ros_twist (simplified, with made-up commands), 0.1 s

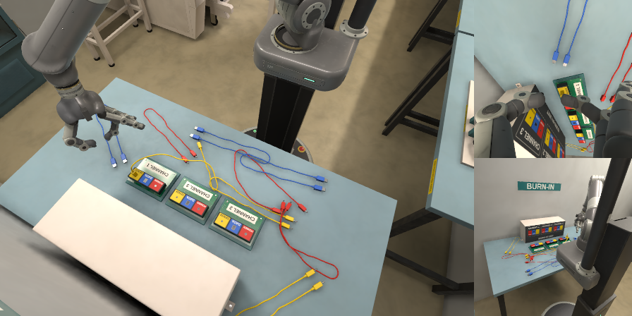R 567 -423 163, 20 16 -97, -90 42 -12, 26, tips 0 -26 158, 30 121 160, 0 24 160, -30 124 157. Base. Camera 778 136 839, -44 -20 -87, -43 90 1

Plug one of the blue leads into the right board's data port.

twist: {linear: {x: -0.014, y: -0.097, z: -0.035}, angular: {x: -0.05, y: 0.40, z: -0.70}}
gripper: {position: 0.026}
thumb: {thumb_x: 0.000, thumb_y: 0.000, thumb_z: 0.000}
index: {index_x: 0.000, index_y: 0.000, index_z: 0.000}
middle: {middle_x: 0.000, middle_y: 0.000, middle_z: 0.000}
ring: {ring_x: 0.000, ring_y: 0.000, ring_z: 0.000}
cmd_vel: {linear: {x: 0.000, y: 0.000}, angular: {z: 0.00}}
